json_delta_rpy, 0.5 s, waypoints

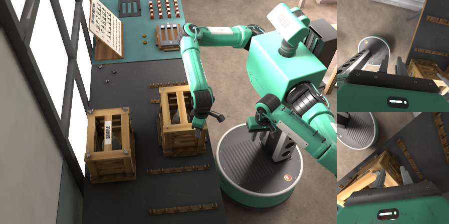R 543 141 215, 0 0 -100, 65 76 0, 44. L 353 300 270, 1 0 -100, 96 -26 1, 24. Base. Camera 980 955 1472, -21 -60 -77, -93 36 -2

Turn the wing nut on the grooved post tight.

{"right": {"position": {"x": -5.1, "y": -32.4, "z": -0.4}, "rotation": {"roll": 0.0, "pitch": -0.2, "yaw": 0.1}}, "left": {"position": {"x": 0.3, "y": -0.4, "z": 0.0}, "rotation": {"roll": 0.1, "pitch": 0.0, "yaw": 0.0}}, "base": {"forward": 0.0, "left": 0.1, "turn_left": 0.0}}
